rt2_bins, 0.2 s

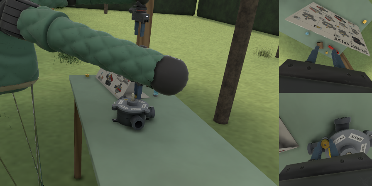R 595 -273 97, 0 1 -100, -27 -96 -1, 24. L 810 31 343, 0 0 -100, 0 100 0, 43. Base. Camera -204 -1248 596, 60 72 -36, 79 -61 9

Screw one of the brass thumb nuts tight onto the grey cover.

0 128 128 128 128 128 127 215 128 128 128 128 128 128 155 128 128 128
